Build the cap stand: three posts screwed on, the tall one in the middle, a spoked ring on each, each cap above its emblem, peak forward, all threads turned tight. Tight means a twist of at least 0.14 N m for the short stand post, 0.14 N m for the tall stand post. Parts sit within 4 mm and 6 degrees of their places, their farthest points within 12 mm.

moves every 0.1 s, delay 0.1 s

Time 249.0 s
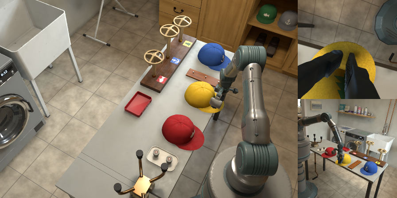C553 R609851507500600500450500413011e606706454

R494455512500507499500
R492451517500509499500
R490451519499511500500
R490454520499510500500
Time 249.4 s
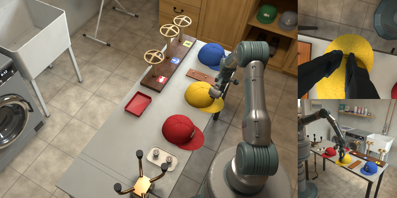C553 R606833513501600500441501419011e603696449

R491460518500509500500
R494470513500507500500
R496480507500505500500
R498490502
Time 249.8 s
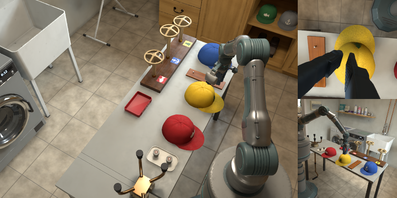C553 R603819520500600499432500427011e602692447

hold
hold
hold
B501497500
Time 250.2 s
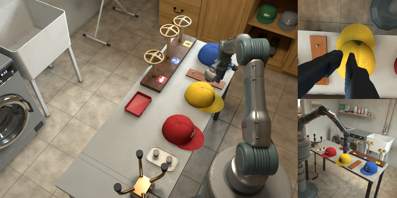C553 R603817520500600499431500428011e601692447

B503490500
B507479500
B511467500
B514456499
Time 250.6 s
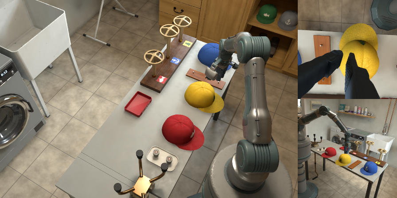C553 R606817528501600500431500428011e605693455

B517447499
B519441499
B521437500
R500498498 B521435500
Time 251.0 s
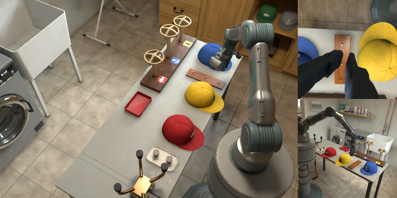C553 R616817551500600499431500428011e615692477

B521435500
B520437499
B519441499
B517448499
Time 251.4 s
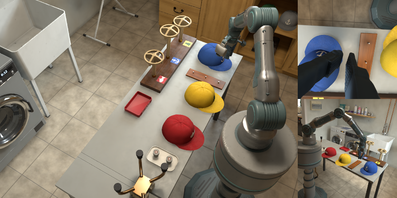C553 R627817576500600499431500428011e626692502

B514457500
B511467500
B507479500
B503490500
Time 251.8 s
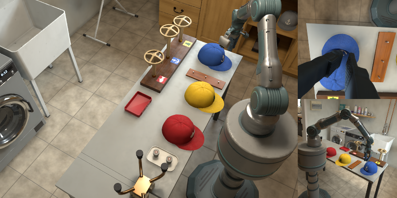C553 R633817590500600499431500428011e632692516

hold
hold
hold
hold
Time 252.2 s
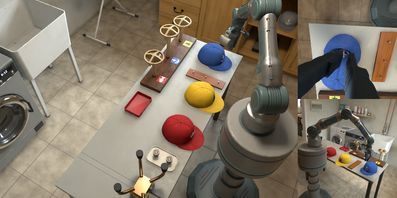C553 R633817590500600500431500428011e632692517

hold
hold
hold
R502503500
R503508501500499500500
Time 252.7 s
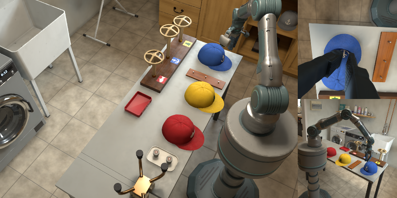C553 R634818590500600500431500428011e632693517

R505514501500498500500
R505516501501498500500
R504514501
R502510500501499501500
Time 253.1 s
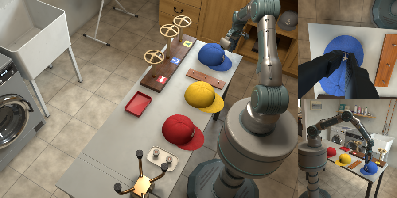C553 R636824591500600500432500426011e633697519

R500505499
hold
R500498499
hold
R501499499
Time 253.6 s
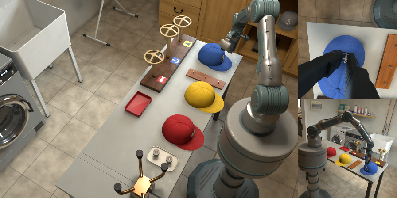C553 R636826591500600500433500426011e634698520

R500505499
R500513499
R500526498500499499500
R501536498
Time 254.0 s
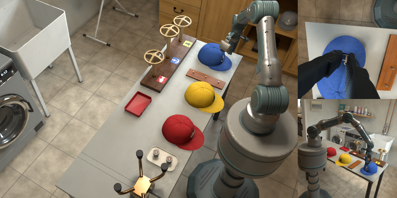C553 R636832592500600500433500426011e634702522

R501540498
R501537499
R500534498
R500530498
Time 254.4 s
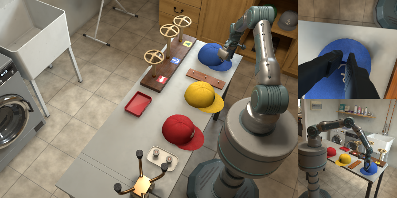C553 R636848592500600500434500425011e634713527

R500522499
R500513499
R500505499
hold
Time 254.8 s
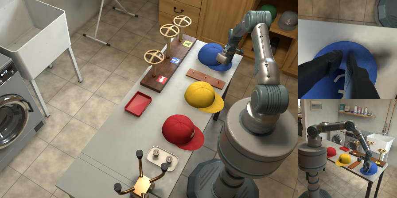C553 R636855592500600500434500425011e634719529

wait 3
R500499498
R501500498500499500500
R503500498500498500500
R508500497500495500500
R514500495500491500500
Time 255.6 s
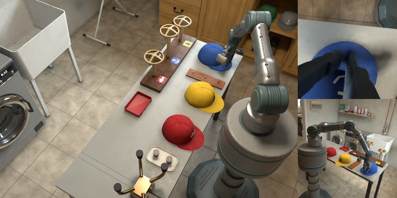C553 R637856591500600500435500424011e634719529

R520500493500489500500
R525500491500488500500
R527500489500491500500
R527499487500495500500
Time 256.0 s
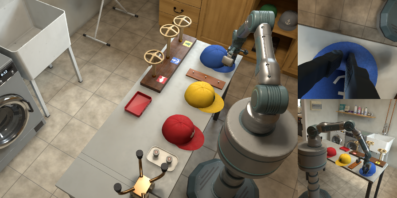C553 R645856589500600500448500415011e640718528

R522499487500498500500
R516500489
R509499493
hold
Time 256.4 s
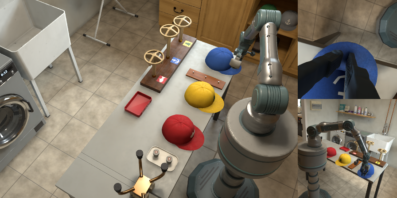C553 R653856585500600500450500413011e645716527

hold
hold
R500496499
R500492498
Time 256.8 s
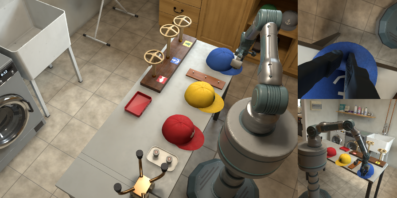C553 R654856584500600500450500413011e645716527

R501484498499501501500
R501478497497504502515
R503476495494508506500
R504480492490513509500
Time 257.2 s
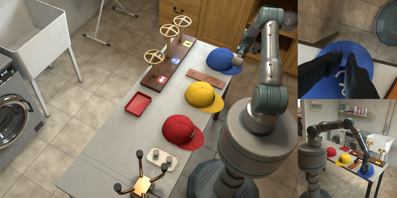C553 R654848583496600496445495416019e646712525

R506486490487518514500
R506493488485522517500
R507495487485523519500
R506495488485523520500
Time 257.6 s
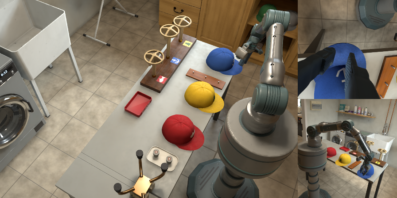C553 R657845579471594481429466439026e657718525

R506494488487522521500
R506495489489522522500
R507494489490523523500
R507494490492523524500
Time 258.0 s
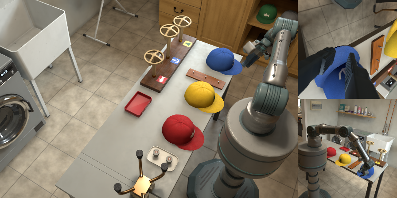C553 R659843575438576481430435471026e671730523

R507493491494523524500
R507493492495523524500
R508493493497523525500
R509493492499523525500
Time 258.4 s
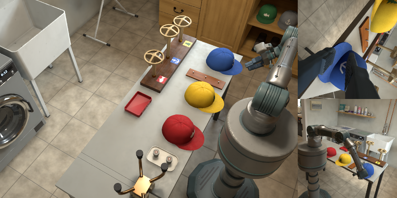C553 R663841572413549501451413496026e685739517

R510492493502523524500
R511492493504524523500
R511493493505524523500
R511495494506523522500
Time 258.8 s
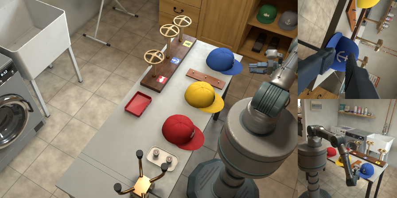C553 R667838570407517534483401503026e696746510

R506501497506520518500
R501509500505516514500
R494518504503510508500
R489524507502505504500
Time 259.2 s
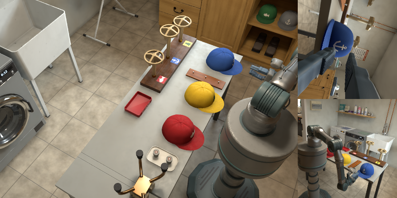C553 R668842570416495554504400497026e698758507

R489521507501502502500
R492514504
R496506501
hold
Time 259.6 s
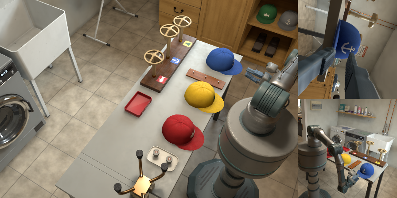C553 R665849572417493556506400496026e695766508

hold
hold
R498501502
R495504505500499499500
R491508510500498499500
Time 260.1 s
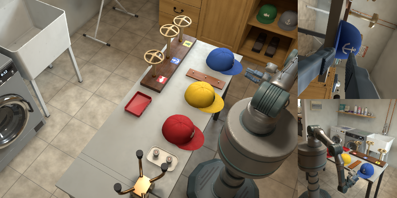C553 R664849573417494556505400496026e694767508

R487509514500497500500
R481508515
R479505515500499500500
R481504511
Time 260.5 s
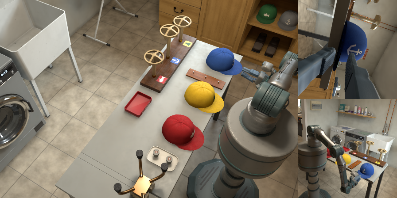C553 R658853579415494553505400497026e688773511

R485503508
R491503504
R496502501
hold
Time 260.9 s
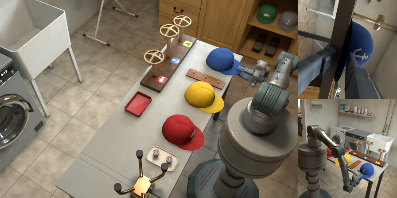C553 R653855583415494552505400497026e684775513

R500499499
R500498499500500500474
hold
hold
hold
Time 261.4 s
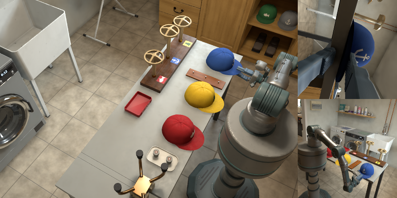C553 R653855583415494553505400497020e684775513

hold
hold
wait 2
R500495499
R500491499
